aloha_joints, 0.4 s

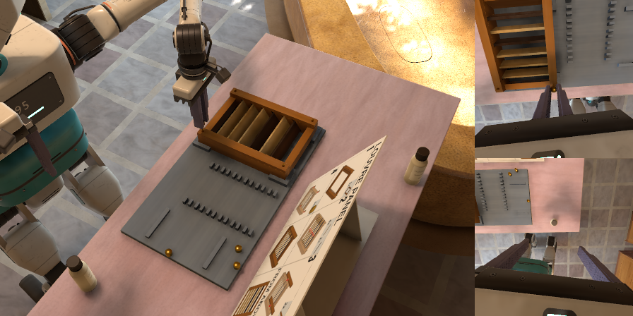R joints 151 29 -112 96 -38 99 -120, 349 -130 332, 0 0 -100, 0 -100 0, 128. L joints 132 79 -120 128 103 -95 61, 332 335 104, 0 0 -100, 23 -97 0, 15. Torso joints 240. Base. Camera 957 -227 1023, -41 45 -79, 77 64 -3
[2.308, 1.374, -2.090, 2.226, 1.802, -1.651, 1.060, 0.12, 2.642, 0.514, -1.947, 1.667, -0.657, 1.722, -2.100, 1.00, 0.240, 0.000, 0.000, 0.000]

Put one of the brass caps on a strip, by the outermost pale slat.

[2.264, 1.389, -2.108, 2.243, 1.752, -1.611, 1.061, 0.00, 2.642, 0.515, -1.947, 1.667, -0.658, 1.722, -2.100, 1.00, 0.240, 0.000, 0.000, 0.000]
